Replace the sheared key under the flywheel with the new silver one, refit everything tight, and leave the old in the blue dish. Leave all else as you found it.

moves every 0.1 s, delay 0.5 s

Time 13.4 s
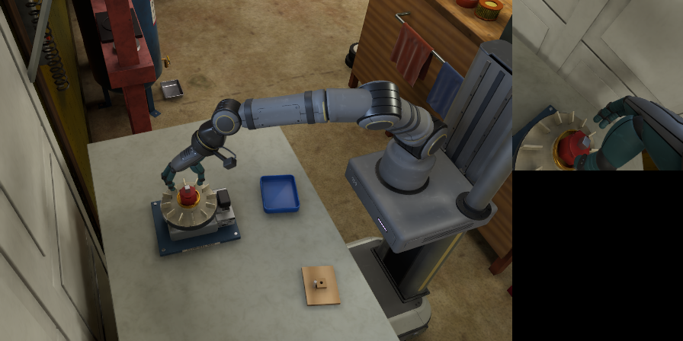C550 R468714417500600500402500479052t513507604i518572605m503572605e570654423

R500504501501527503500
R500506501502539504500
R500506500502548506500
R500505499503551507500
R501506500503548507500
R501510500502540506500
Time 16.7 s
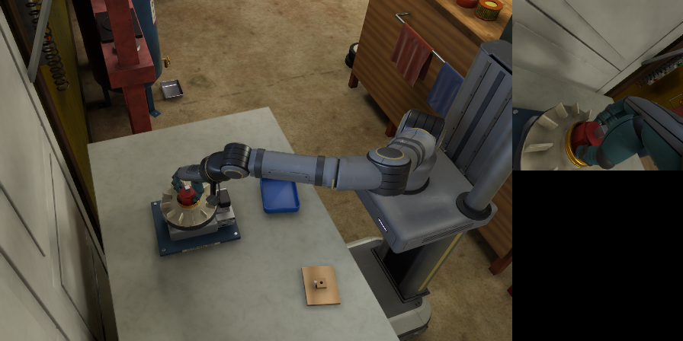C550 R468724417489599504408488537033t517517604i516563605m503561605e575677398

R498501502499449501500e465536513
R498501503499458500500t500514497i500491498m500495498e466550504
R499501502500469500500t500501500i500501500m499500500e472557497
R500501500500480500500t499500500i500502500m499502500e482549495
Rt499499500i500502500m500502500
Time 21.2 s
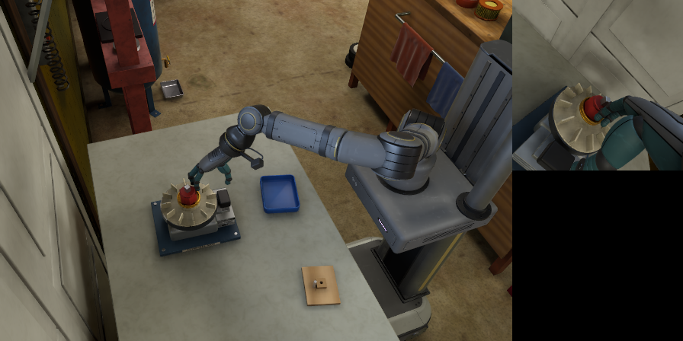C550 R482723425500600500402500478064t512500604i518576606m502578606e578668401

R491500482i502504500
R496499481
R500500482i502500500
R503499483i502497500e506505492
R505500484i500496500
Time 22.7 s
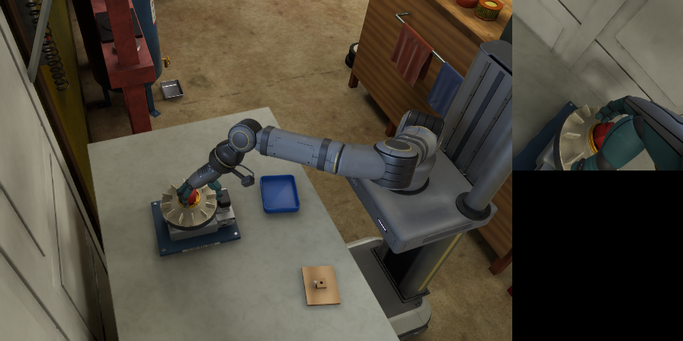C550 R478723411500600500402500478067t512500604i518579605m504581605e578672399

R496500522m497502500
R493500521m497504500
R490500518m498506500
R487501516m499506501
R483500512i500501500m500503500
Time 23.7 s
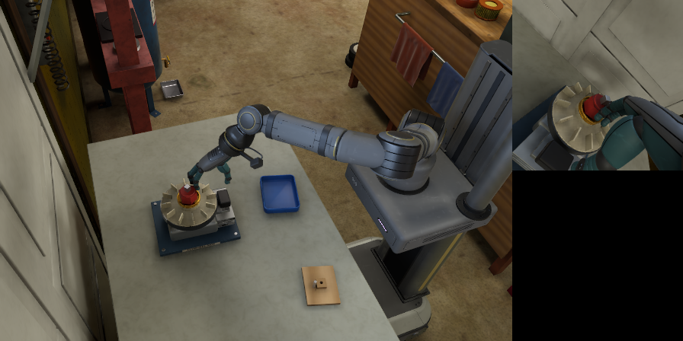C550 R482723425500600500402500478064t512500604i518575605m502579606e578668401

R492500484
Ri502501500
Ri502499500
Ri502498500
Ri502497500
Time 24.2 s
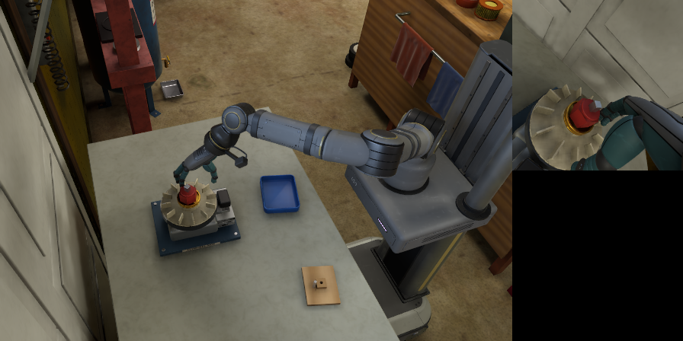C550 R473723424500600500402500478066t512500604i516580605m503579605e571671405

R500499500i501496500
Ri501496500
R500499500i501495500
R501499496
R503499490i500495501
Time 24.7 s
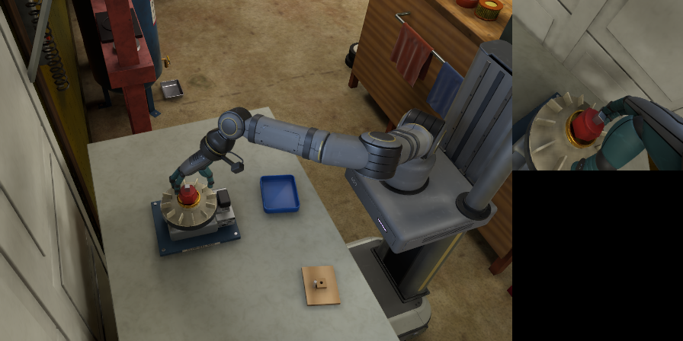C550 R472723421500600500402500478068t512500604i518582605m503579605e571672405

R504499485i500495501
R505499483
R507499483i500494501e509503490
R510499484
R514500488i500499500m501497500
R518500493i500502500
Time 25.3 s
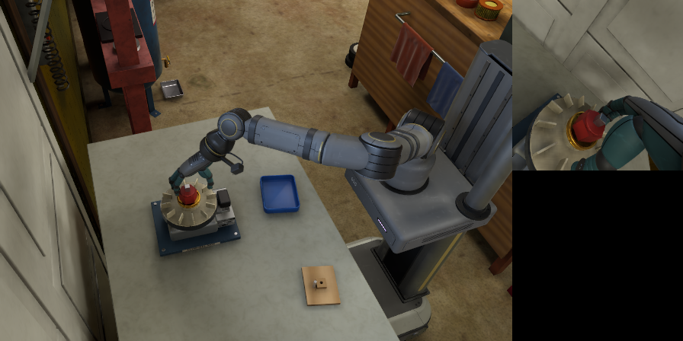C550 R472723420500600500402500478067t512500604i518581604m503579605e571672404

R520499499i500503500m501495500
R521499505m500494500
R518499511
R514500516m499495500
R509500519m498497500
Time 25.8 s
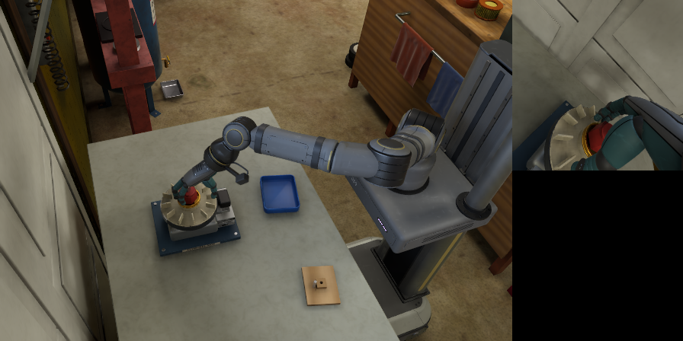C550 R475723412500600500402500478066t512500604i518575606m503582605e575673400

R503500521
R498500522
R495501521m497503500
R491501519m498505500
R488501516m498506500
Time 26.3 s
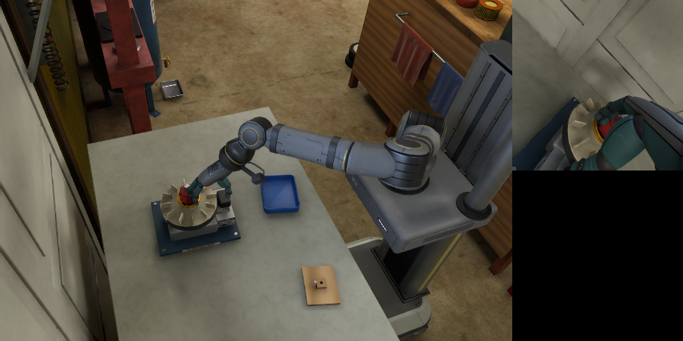C550 R484723414500600500403500478064t512500604i518578606m505577605e582669397

R485500513m499506500
R482500510i500502499m500504500
R480500504i500505499m501501500
R479500498m502500500
R481501491i500507499m501499500
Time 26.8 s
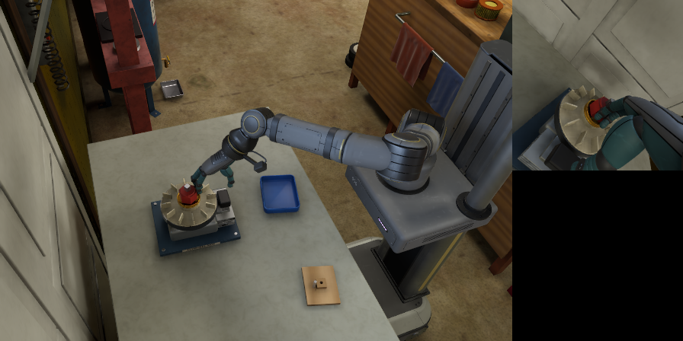C550 R484723422500600500402500478063t512500604i518578606m503574605e580668400

R484500486i501507499
R489500483
R494500481
R499500481i502500500e504506493
R502499482i502498500
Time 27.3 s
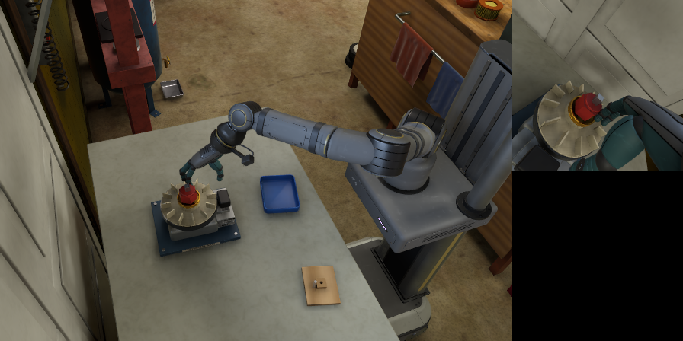C550 R477723426500600500402500478064t512500604i517575606m503579605e573670404

R504499483i502497501
R506499484i500497501
R510500485m501498500
R515500487i499498500m501497500
R519500493m501496500
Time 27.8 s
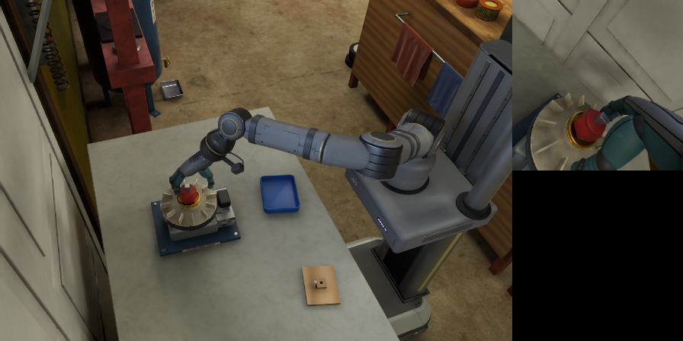C550 R472723420500600500402500478068t512500604i517583604m503579605e571672404

R521499499m501495500
R520499506
R518499511m500495500
R513500516
R509500519m498496500
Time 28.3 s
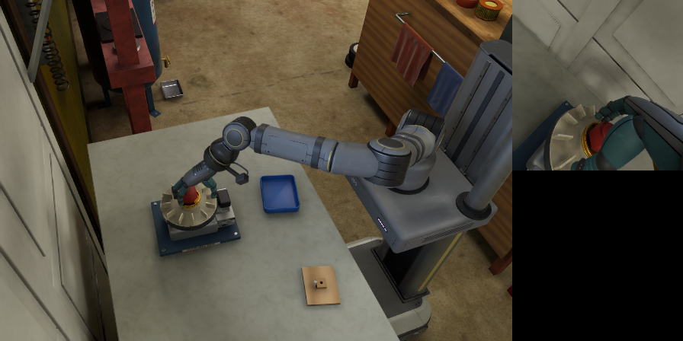C550 R475723412500600500402500478068t512500604i518579605m503582605e575673400

R503500521m498497501
R498501522m498500501
R494501521m497503501
R491502520
R488501517m497507500
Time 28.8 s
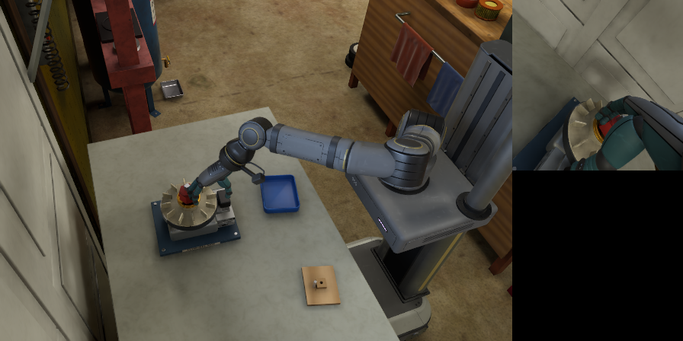C550 R484723414500600500403500478065t512500604i518579605m506578605e582669397

R485500514e484507508
R481500509m500504499
R479501504i500503500m501501500
R478501497i500505500
R480501492i501506500
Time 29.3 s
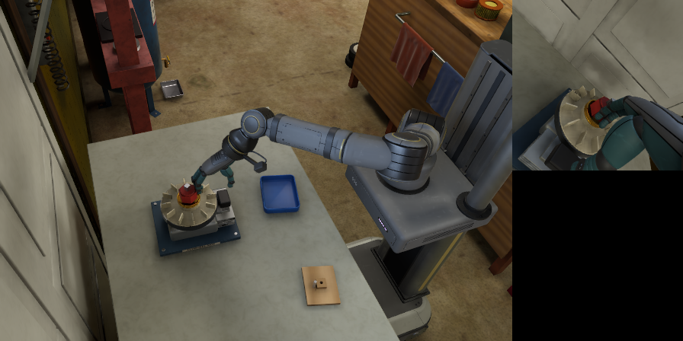C550 R484723422500600500402500478063t512500604i518578605m503573606e580667400

R485501493
R490500496i502502500
R492500497i502500500
R491499494500501500500t500504501m501499500
R490500488500505500500t500506501i500496500m501495500
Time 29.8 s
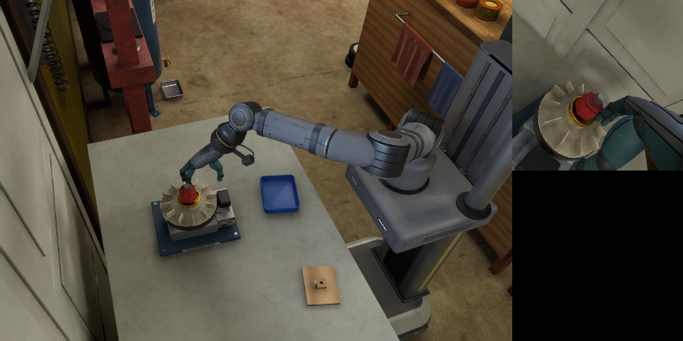C550 R476723426500600500402500478065t512500604i517577606m503579606e573670404

R491500483500510500500i499496500
R493500484500513501500i499496500m500496500
R495500487500513501500i500496500m500497500
R497500493i500496500
R498500497500504500500t500498500i500500499m500500499
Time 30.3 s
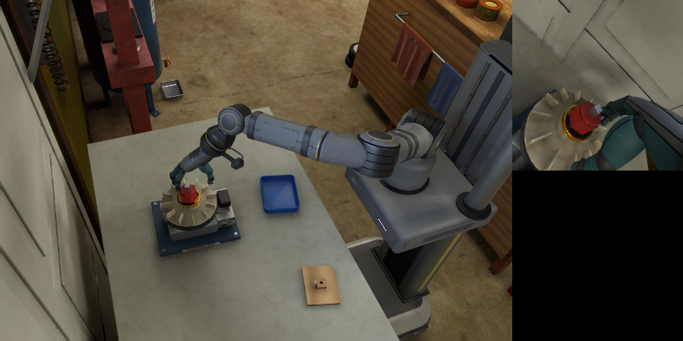C550 R471723423500600500402500478066t512501604i518581605m503579606e569673405

Rt501507499i500496500m500497499
Rt500501500i500498500m500499500
Rt500507500i500493500m500496500
Rt500498500i500499500m500500501
R500500501500496500500
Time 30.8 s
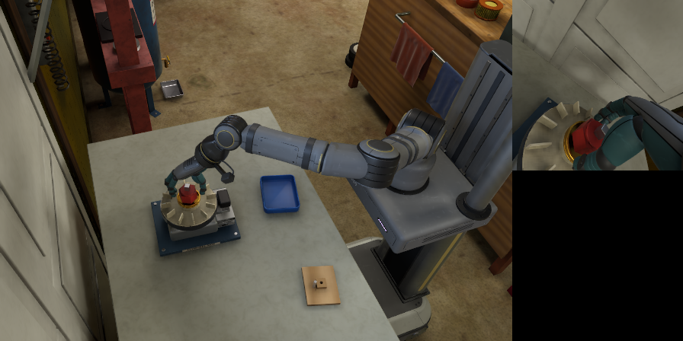C550 R468723417500600500400500494055t512506605i518575605m504573606e570677403

R500500501500492500500m500501500
R500500502500484500500
R500499502500477500500t500501500i500498500m500498500
R500499501499476500500t500507500i500492500m500492500
R500499501499481500500t500511500i500488500m500488500
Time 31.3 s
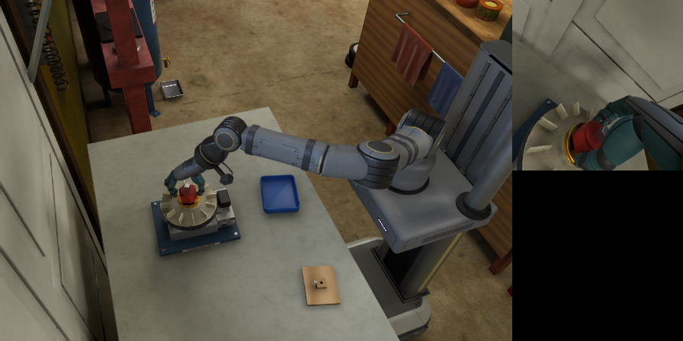C550 R468723417500600500400500495047t513510605i518569605m504570605e570677403

R500500500500489500500t500511500i500489500m500490500
R500500500500495500500t500504500i500495500m500499500
Rt500506499i500496499m500497499
R501500501t501517496i499490497m500494497
Rt502526492i499483495m500490496
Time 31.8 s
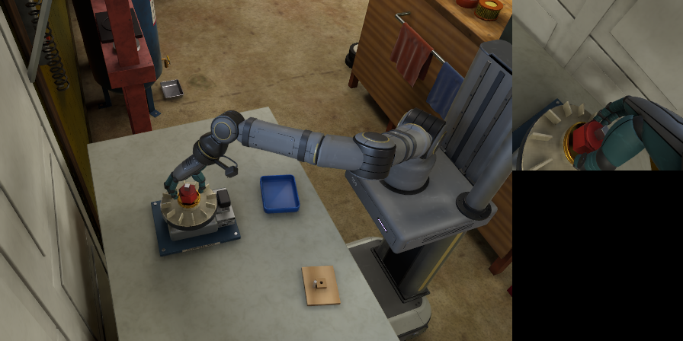C550 R468723417500600500404500471047t513509605i518569605m504569606e568674407

Rm500490497
Rt503526492i500481495m500488497
hold
Rt502526492
hold
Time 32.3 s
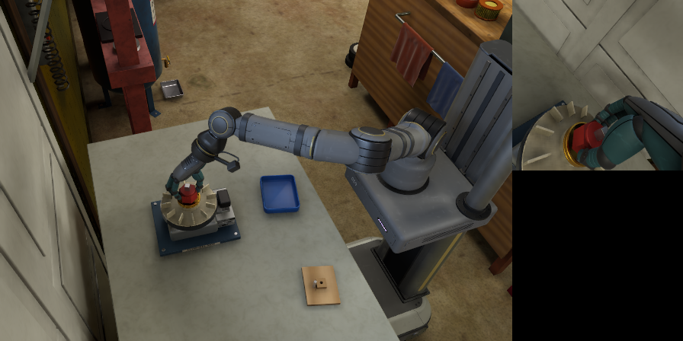C550 R468723417500600500408500462035t513515605i518562605m504563606e566673409

hold
R500498500
R500497500
R500496500
R501496501
hold
R501497501
hold
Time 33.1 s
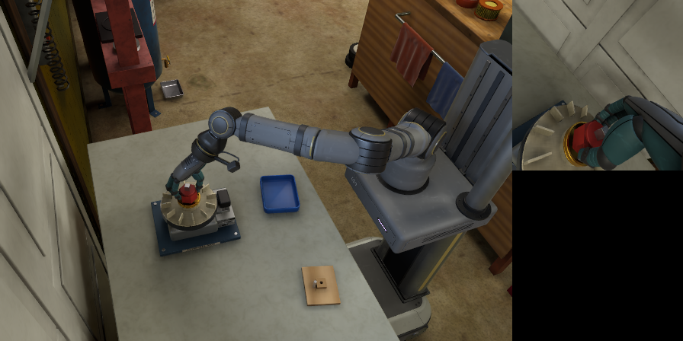C550 R468723417500600500408500462033t513516604i518561605m503562605e566673409

hold
hold
R500496501
R500493501
R500489501
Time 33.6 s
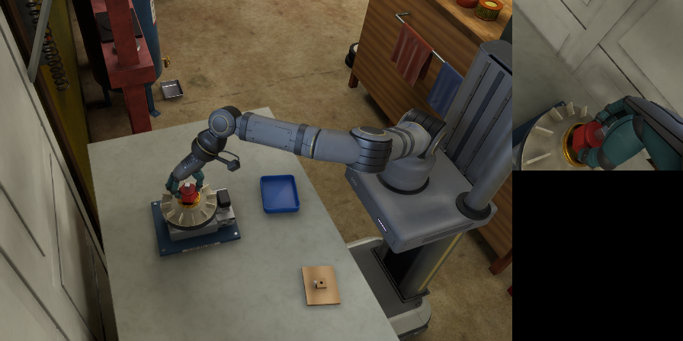C550 R468722417500600500408500462033t513516604i518561605m503562605e567672409

R501487501
R503488504500501500500
R506492509500502500500
R512496520500505500500
R519501531500508500500
R526506541500512499500e513493491
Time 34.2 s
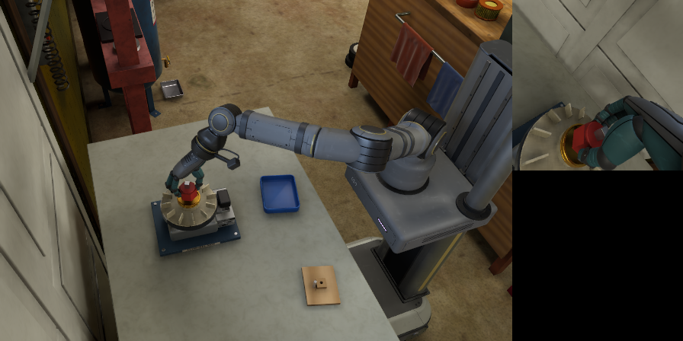C550 R468720417500600500408500462033t513516604i518561605m503562605e567672409

R530512548500514499500
R531519550500515499500
R531525550500515500500
R530532548500515500500
R529536546501515500500
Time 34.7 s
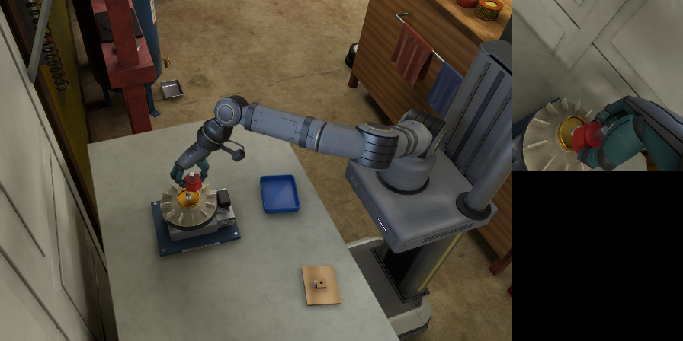C550 R472717423500600500406499467033t513516604i518561605m503562605e569669408

R528539545501516499500e495510498
R527539544501515499500
R525536541500514500500
R522532536500512500500
R516523527500510500500
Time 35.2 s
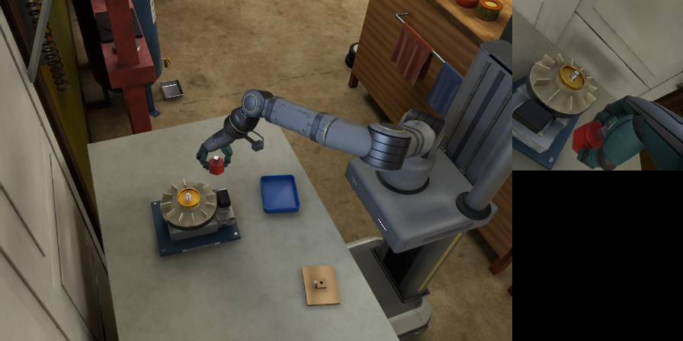C550 R485727444500600499401500488033t513516604i518561605m503562605e573667406

R511515518500506499500
R506507509500503499500
hold
R500500501
hold
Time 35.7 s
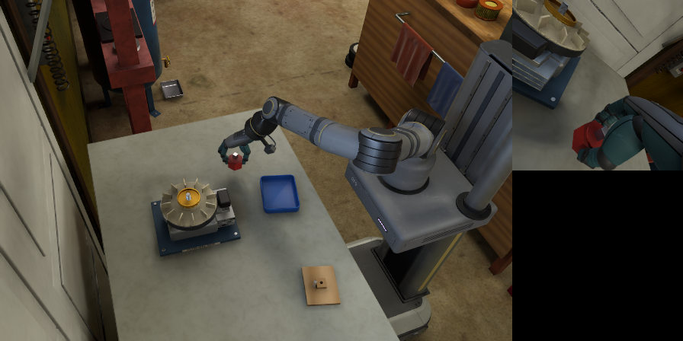C550 R497744463500600500401500511033t513516604i518561605m503562605e570671406

hold
hold
R500501500
R500504500
R500508500
R500510501t502521495i499486497m501492498
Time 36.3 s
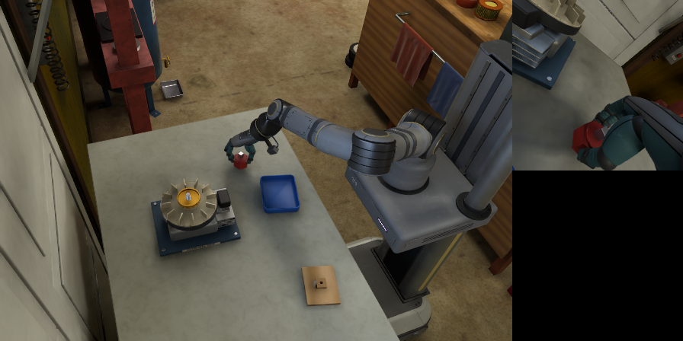C550 R500748468501600500401501516033t513516604i518561605m503562605e568672407

R500508500t501507499i500495499m500497499
R500505500t500499500i500501500m500501500
R499502500t500499500i500501500
Rt500499500i500502500m500502500
Rt500499500i500502500m500503500
Rt500495500i500506500m500505500
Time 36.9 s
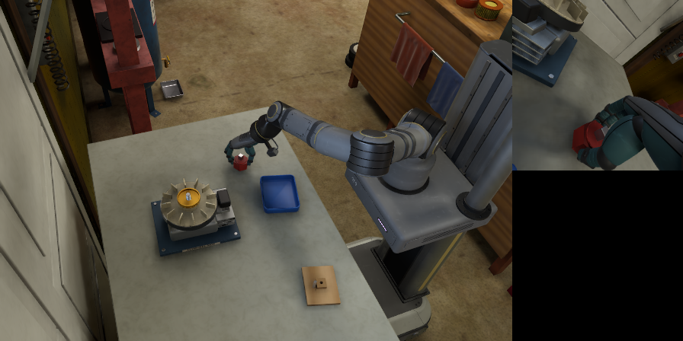C550 R500750468501600500401501516033t513515604i518561605m503562605e567674407

Rt500494500i500506500m500506500
Rt500496500m500504500
Rt500499500
Rt500501500
hold
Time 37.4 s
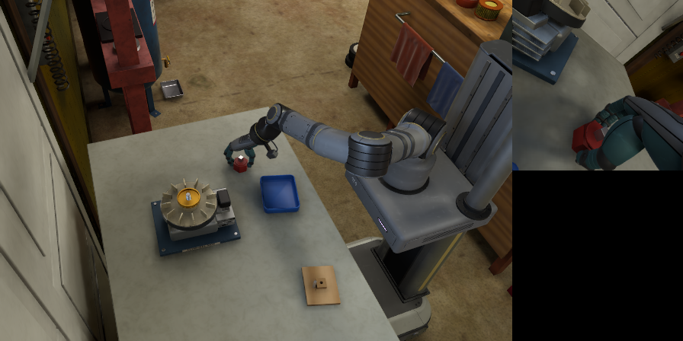C550 R500752468501600500401501516039t513513605i518564605m503564606e567674407

R500499500
R500496500
R500492500
R500485501
R500478501
R500474501
R500473500
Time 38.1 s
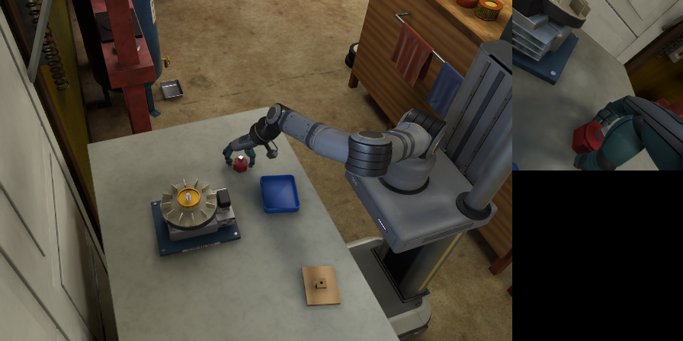C550 R500752468501600500401501516048t513509605i518569605m503570606e567674407

R501476498500499500500
R502478495500497500500t500497500i500503500m500503500
R505476490500492500500t500492500i500509500m500508500
R507470484500488500500t500491500i500510500m500510500
R509466480500485500500t500493500e519484495
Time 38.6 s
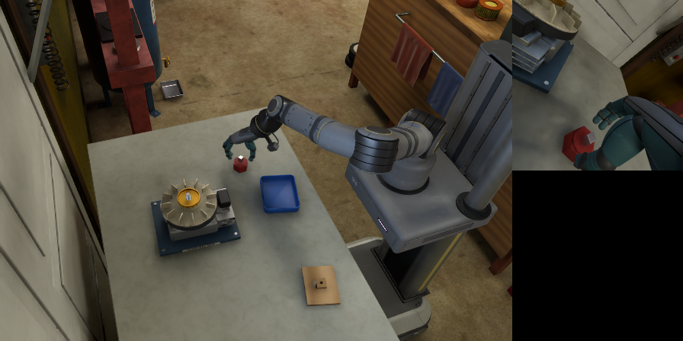C550 R500743468500600500401500516048t513509605i518569605m503570606e569671407

R509465479500485500500e520485495
R508472483500488500500e516489496
R505481489500492500500
R502491495
R500496498500498500500
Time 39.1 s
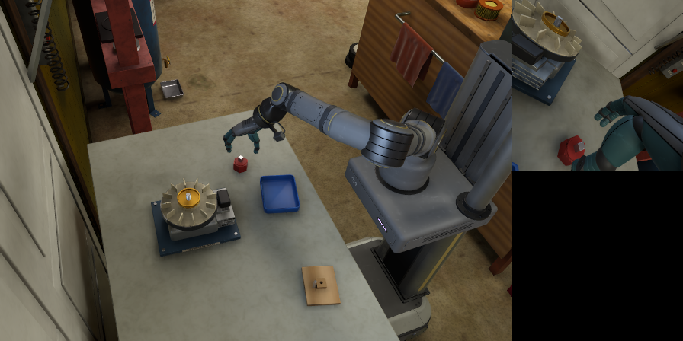C550 R502732464500600500400500506064t513502605i518578605m503578606e574665406

hold
R500500500
hold
hold
R499499498
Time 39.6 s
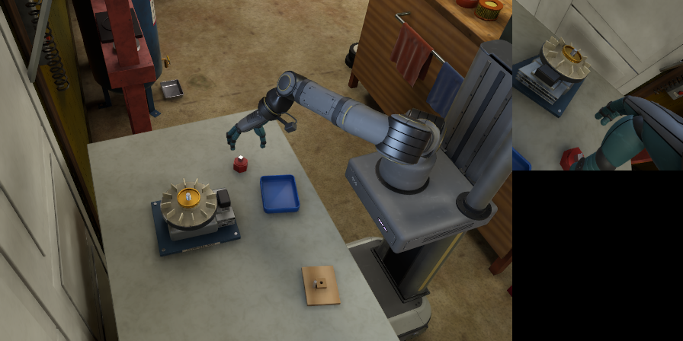C550 R505722458500600500400500492068t513499605i518580605m503580606e581660405

R499495493499499499500
R499489485498497498500e510490503
R500483477497495498500e516483505
R501476469497493497500e523476508
R502470463497492496500e528473511
R504465460498491496500e532470516
R506460460498491496500e534468523
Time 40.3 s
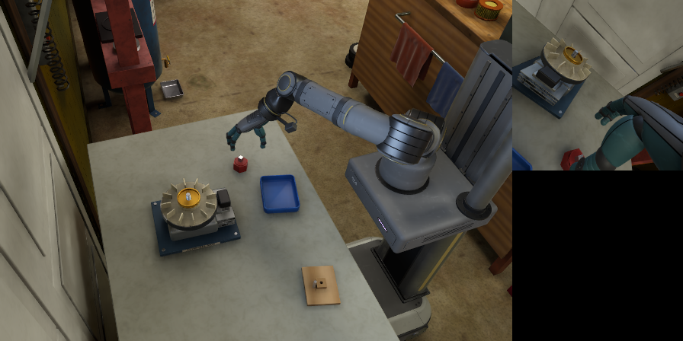C550 R505722457500600500400500491068t513499605i518580605m503580606e581660404

R508455463499491497500e535467530
R509453468499491497500e533467539
R508452475500492498500e529470548
R505454484500494499500e522473555
R499458493500496501500e513479561
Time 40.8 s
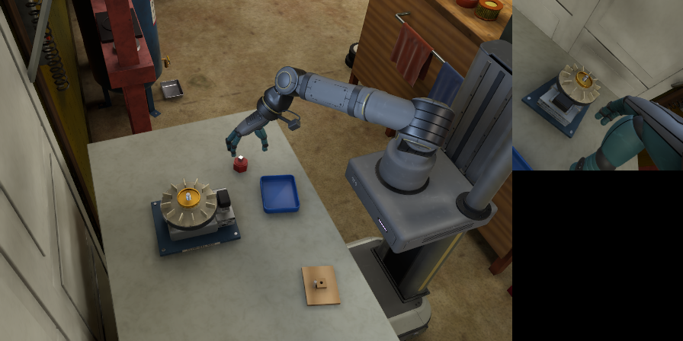C550 R506711443505600496402504481068t513499605i518580605m503580606e591650408

R492465500500498502500e502485564
R483474505500500503500e490492566
R474484508500501503500e478499563
R466497508500503503500
R459508507499504503500
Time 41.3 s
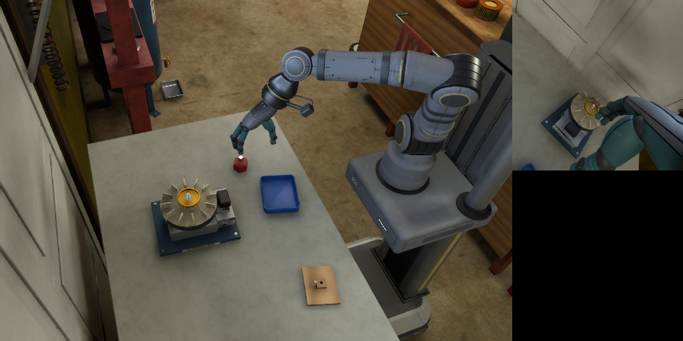C550 R509690429509600497405507469068t513499605i518580605m503580606e605636426

R455519502499505502500e453520540
R453530497500505502500e449526531
R453538491501505502500e448530521
R456543485502504502500e451531510
R461546481502503502500e455531503
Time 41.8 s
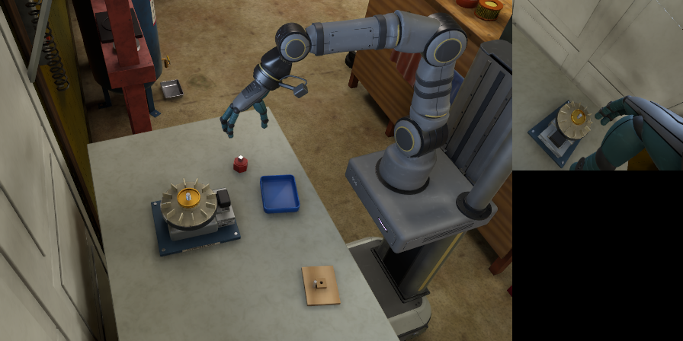C550 R502679430505600496405504468068t513499605i518580605m503580606e600633454

R467547479502502502500e461530497
R473545479502502502500e467527494
R480539480503502502500e473524492
R485532482e480519492
R490524487e486514493
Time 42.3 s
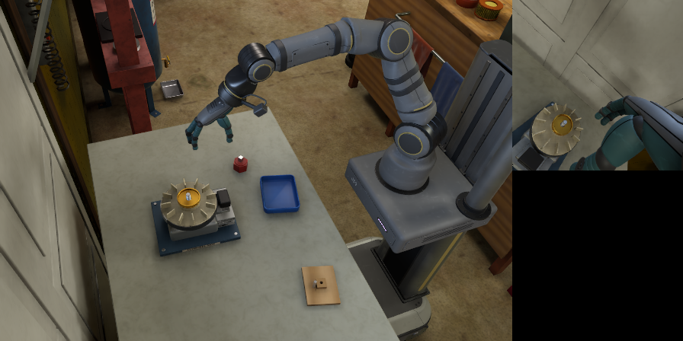C550 R481692428503600496403502475068t513499605i518580605m503580606e578644467

R494514492501500501500e492508495
hold
hold
R500500500
hold
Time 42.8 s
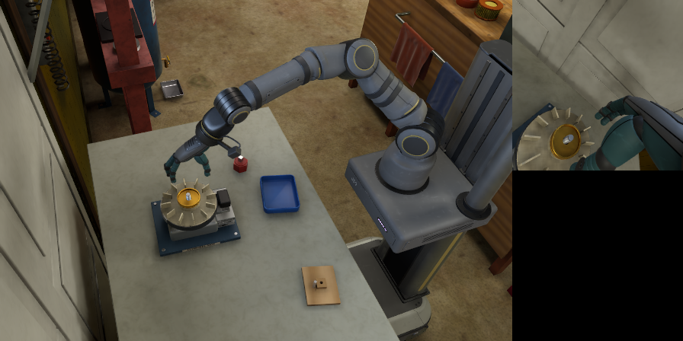C550 R470712419501600499402501478068t513499605i518580605m503580606e563656464

hold
R500503500
R500508500
R500517500
R500524500
R500527501
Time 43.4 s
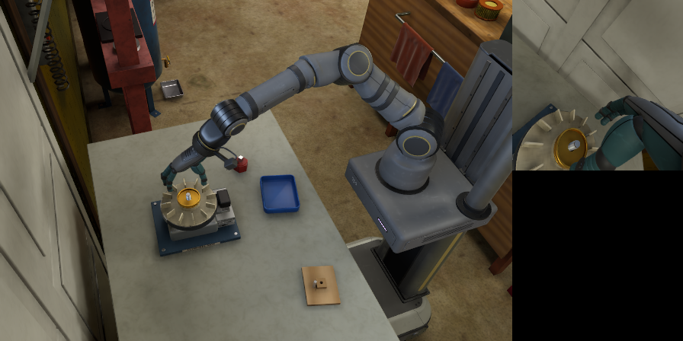C550 R468715417500600500402500479068t513499605i518580605m503580606e561659463

R500524501t500502500i500497500m500498500
R500518501t500507500i500492500m500492500
R500511500t500511500i500488500m500489500
R500505500t500511500i500489500m500488500
Rt500504500i500501500m500495500
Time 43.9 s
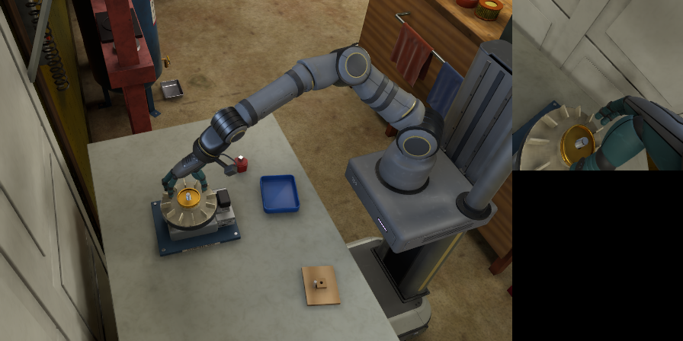C550 R468722417500600500402500478068t513499605i518580605m503580606e561660463

Ri500499500m500500499
Rt500509500i499494500m500498499
Rt501516499i499489499m500496499
Rt501516499i499489499m500494499
Rt501517498i500488499m500493499
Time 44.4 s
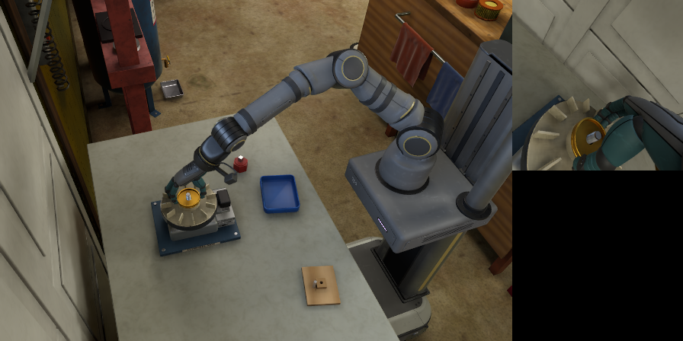C550 R468728417500600500402500478052t513505605i518571605m503571606e559661463

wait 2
R500497500
R500493500
R500486500
R500481500
R500480500
R501482500
R507488497500499500500e505495504
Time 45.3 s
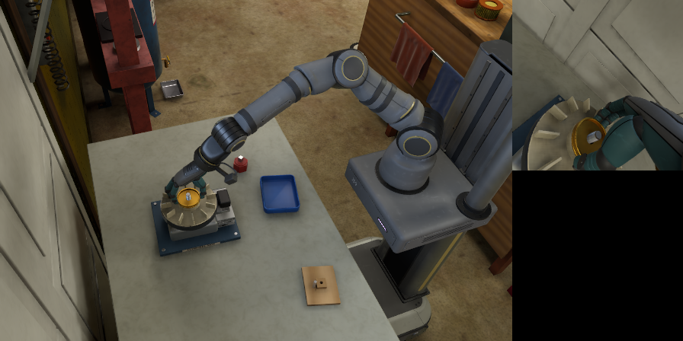C550 R468728417500600500402500478051t513507604i518570605m503571605e559661463

R516494493500498500500
R530500486500496500500
R542504480500494500500
R551510476500492500500
R554516475500492499500
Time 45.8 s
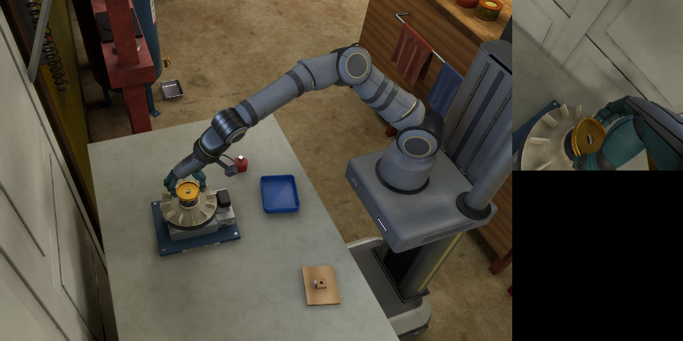C550 R468720417500600500402500478051t513507604i518570605m503571605e561659463

R552524476500492499500
R548532477500492499500e513487489
R543541480500492499500e506492485
R539546481499492499500e500496480
R535547484499492499500e496499477
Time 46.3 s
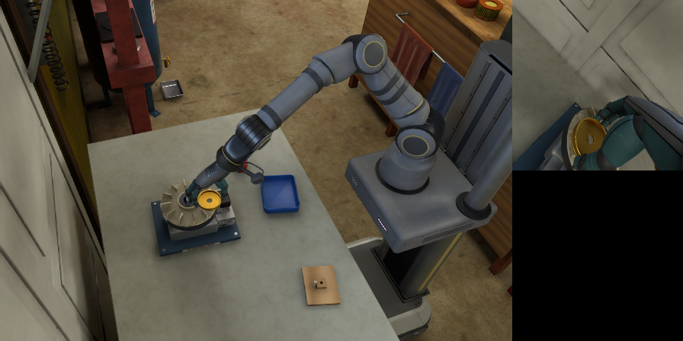C550 R484722409499600500404499471051t513507604i518570605m503571605e568651464

R531543485500493500500e492504482
R524533489500495500500e490507491
R516522493500497500500
R508511497
Rt499517499i499489499m501494500
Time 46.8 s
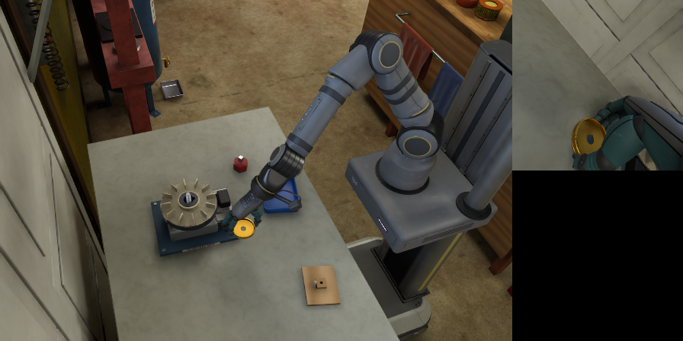C550 R504738400500600500409500459051t513507604i518570605m503571605e574645457

hold
hold
R499502500
R499504500
R500508500t502517499
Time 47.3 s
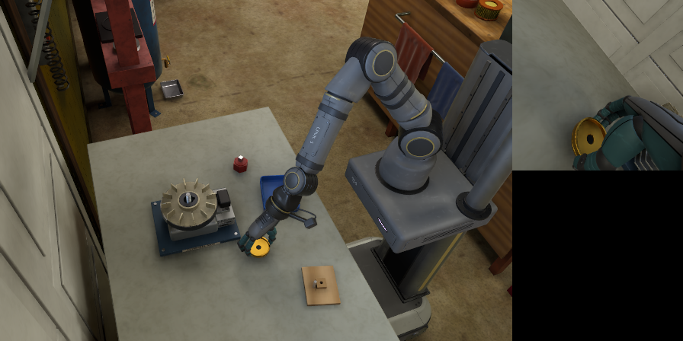C550 R513750396500600500412500453051t513507604i518570605m503571605e570647453

R500509500t502513499i499492499m500495499
R500509500t500504500i500497500m500498500
R499506501t499500500i500501500m500501500
Rt499499500i500501500m500502500
Rt500499500i500502500m500503500
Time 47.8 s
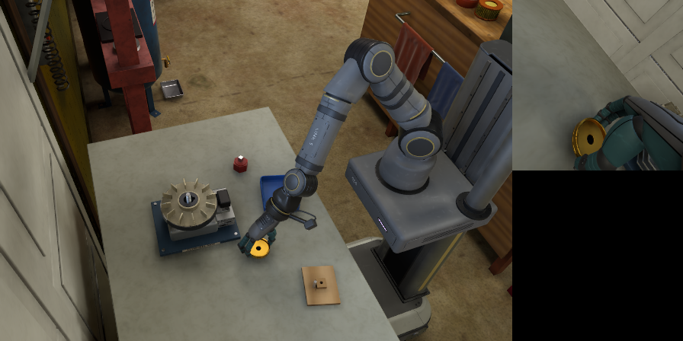C550 R513751396500600500411500453051t511507605i518570605m504571606e569648453

Rt500498500i500503500m500504501
Rt500495500i500507500m500509501
Rt501494500m500510500
Rt501497500m500510500
Rt501500500m500508500
